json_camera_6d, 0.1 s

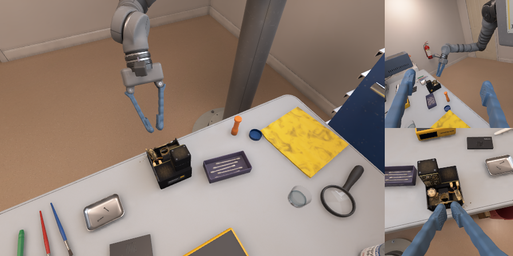R -104 -5 613, 17 94 30, -91 27 -31, 9. L 505 -262 510, -100 0 6, 5 -45 89, 124. Camera 585, 3 -61 -79
{"right": {"position": [-0.104, -0.005, 0.613], "rotation": [0.371, 0.219, -0.902, -0.912, 0.268, -0.310], "gripper": 0.009}, "left": {"position": [0.505, -0.262, 0.510], "rotation": [-0.024, -0.895, -0.446, 0.050, -0.447, 0.893], "gripper": 0.124}}

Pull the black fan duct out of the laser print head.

{"right": {"position": [-0.101, -0.001, 0.611], "rotation": [0.372, 0.217, -0.903, -0.912, 0.269, -0.311], "gripper": 0.010}, "left": {"position": [0.505, -0.262, 0.510], "rotation": [-0.024, -0.894, -0.446, 0.050, -0.447, 0.893], "gripper": 0.124}}
